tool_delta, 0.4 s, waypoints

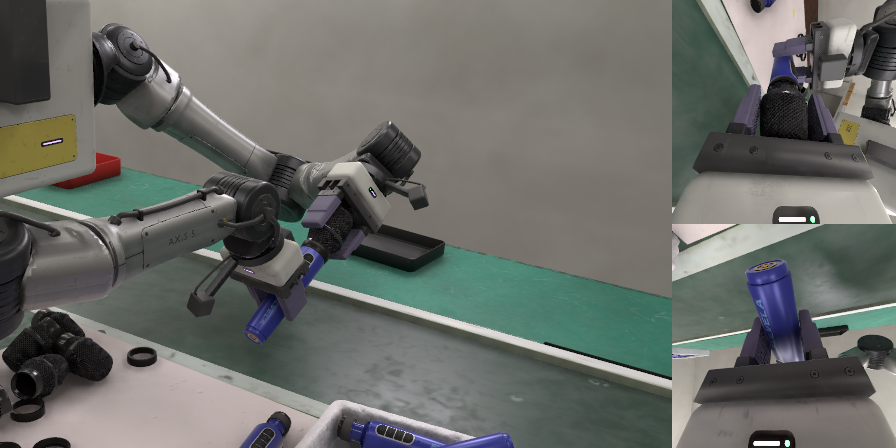R -43 447 981, 30 87 40, -81 0 59, 36. L 13 381 1059, -49 55 -68, -57 -79 -23, 53. Camera 581, 2 32 95, 100 -7 0

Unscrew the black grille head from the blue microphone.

R500500499500500500464 L500500500500500454492
